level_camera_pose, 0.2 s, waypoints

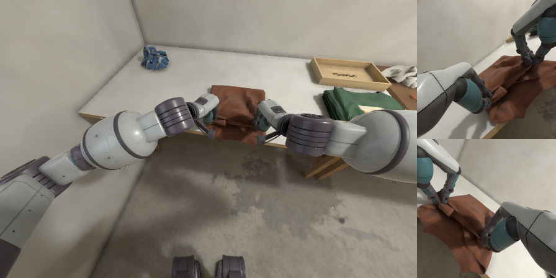R 198 439 382, -2 94 33, -7 -33 94, 0, tips 21 47 153, 29 64 155, 4 59 154. L 15 441 418, 16 94 31, -41 35 -84, 0, tips 20 -46 153, 31 -60 154, 3 -60 154. Base. Head 0 55. Camera 493, 0 82 57, 100 0 0
R549610346498594533493467594000t500500500i500500500m500500500 L504610354516594531459535416000t500500500i500500500m500500500 B500500500 E500500

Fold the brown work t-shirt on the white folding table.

Rt502502498i501506500m501513501 Lt503496497i499493500m502487500
